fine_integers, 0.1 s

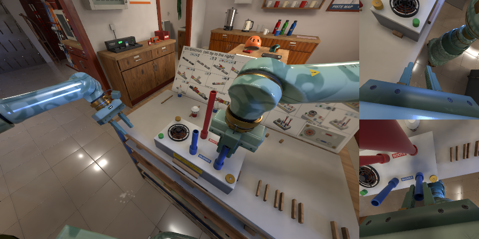R 367 -84 181, 0 1 -100, -43 -90 -1, 19. L 452 294 112, -12 -53 -84, -98 21 0, 32. Base. Camera 156 14 494, 71 12 -70, 17 -98 0
36720,-8403,18099,-30597,6840,30,1909,45167,29425,11162,16653,-20617,4922,3151,0,0,0

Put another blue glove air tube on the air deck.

36770,-8395,17557,-30565,6848,26,8,45169,29426,11157,16643,-20613,4930,3151,5,-6,0
